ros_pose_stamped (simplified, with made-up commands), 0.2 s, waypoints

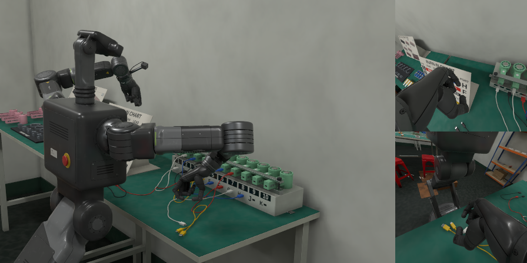R 292 -173 105, -31 -25 -92, -63 78 0, 13, tips 18 27 106, 18 67 108, 7 43 74, -10 40 66, -21 39 59. L 473 427 321, 14 -26 -95, -65 -75 10, 13, tips 17 -27 107, 17 -67 108, 7 -43 74, -10 -40 66, -22 -40 59. Base. Camera -710 -1482 776, 60 76 -25, 79 -62 1
right_pose: {position: {x: 0.2916, y: -0.1734, z: 0.1048}, orientation: {x: 0.326, y: -0.923, z: 0.068, w: 0.192}}
right_gripper: {position: 0.0131}
right_thumb: {thumb_x: 0.0176, thumb_y: 0.0272, thumb_z: 0.1062}
right_index: {index_x: 0.0176, index_y: 0.0674, index_z: 0.1077}
right_middle: {middle_x: 0.0066, middle_y: 0.0431, middle_z: 0.0740}
right_ring: {ring_x: -0.0097, ring_y: 0.0401, ring_z: 0.0661}
right_little: {little_x: -0.0215, little_y: 0.0394, little_z: 0.0594}
left_pose: {position: {x: 0.4726, y: 0.4266, z: 0.3212}, orientation: {x: 0.929, y: -0.339, z: 0.114, w: 0.098}}
left_gripper: {position: 0.0134}
left_thumb: {thumb_x: 0.0168, thumb_y: -0.0269, thumb_z: 0.1066}
left_index: {index_x: 0.0171, index_y: -0.0675, index_z: 0.1079}
left_middle: {middle_x: 0.0065, middle_y: -0.0432, middle_z: 0.0743}
left_ring: {ring_x: -0.0099, ring_y: -0.0401, ring_z: 0.0659}
left_little: {little_x: -0.0216, little_y: -0.0395, little_z: 0.0591}
base: {forward: 0.0000, left: 0.0000, turn_left: 0.000}

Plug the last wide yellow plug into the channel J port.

right_pose: {position: {x: 0.2752, y: -0.1817, z: 0.0636}, orientation: {x: 0.257, y: -0.944, z: 0.055, w: 0.200}}
right_gripper: {position: 0.0129}
right_index: {index_x: 0.0176, index_y: 0.0675, index_z: 0.1077}
right_middle: {middle_x: 0.0066, middle_y: 0.0435, middle_z: 0.0737}
right_ring: {ring_x: -0.0098, ring_y: 0.0401, ring_z: 0.0662}
right_little: {little_x: -0.0213, little_y: 0.0394, little_z: 0.0595}
left_pose: {position: {x: 0.4724, y: 0.4264, z: 0.3213}, orientation: {x: 0.929, y: -0.339, z: 0.113, w: 0.098}}
left_gripper: {position: 0.0135}
left_thumb: {thumb_x: 0.0164, thumb_y: -0.0269, thumb_z: 0.1065}
left_index: {index_x: 0.0169, index_y: -0.0674, index_z: 0.1078}
left_middle: {middle_x: 0.0065, middle_y: -0.0435, middle_z: 0.0739}
left_ring: {ring_x: -0.0100, ring_y: -0.0400, ring_z: 0.0657}
left_little: {little_x: -0.0213, little_y: -0.0395, little_z: 0.0588}
base: {forward: 0.0002, left: 0.0000, turn_left: 0.000}
